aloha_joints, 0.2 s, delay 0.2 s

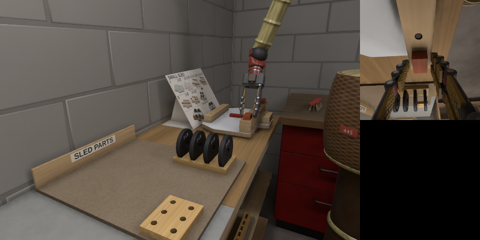R joints 62 16 56 86 48 40 -145, 363 -337 111, 37 33 -87, -65 76 1, 44. Torso joints 427. Base. Camera 987 504 390, -32 -90 -29, -94 34 -3
[1.079, 0.284, 0.973, 1.500, 0.842, 0.698, -2.532, 0.33, 0.427, 0.000, 0.000, 0.000]

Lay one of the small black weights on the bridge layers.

[1.072, 0.233, 0.952, 1.540, 0.814, 0.710, -2.491, 0.33, 0.427, 0.000, 0.000, 0.000]
